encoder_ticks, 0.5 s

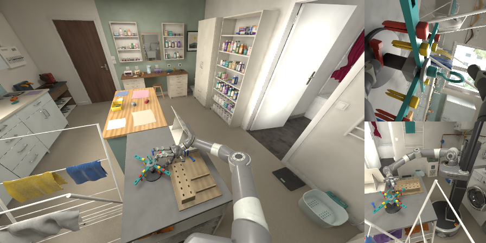R joints 15 93 69 66 -32 88 -137, 542 399 989, -60 75 -28, -24 17 96, 140, tips 0 -83 176, 30 125 157, 0 80 178, -30 125 157. Torso joints 852. Base. Camera 27 170 1738, 80 12 -58, 14 -99 0
2224,3110,2835,2801,1681,3047,485,140,0,-83,176,30,125,157,0,80,178,-30,125,157,852,0,0,2048

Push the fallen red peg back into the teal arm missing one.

2206,3074,2819,2837,1630,3021,449,141,0,-83,176,30,125,157,0,81,178,-30,125,157,852,0,0,2048
